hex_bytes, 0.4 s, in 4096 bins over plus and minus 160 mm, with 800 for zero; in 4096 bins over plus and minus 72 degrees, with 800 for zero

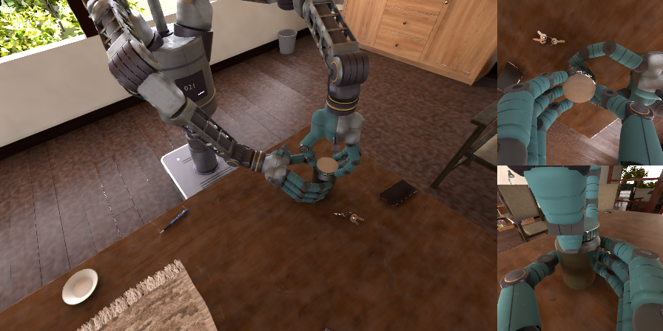R 222 742 575, 95 21 -24, -25 0 -97, 81, tips 0 -59 232, 37 48 234, 0 50 234, -37 49 234. L 230 655 584, 0 100 0, -97 0 25, 68, tips 0 47 232, 37 -39 233, 0 -49 234, -37 -31 231. Camera 812, -6 74 67, 100 8 0

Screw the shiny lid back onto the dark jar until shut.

7FE8077FF7EA7FB805ABF8008008008008008008008008008008008008007F87FE7FE801837BC08008008008008008008007F47FC800800800
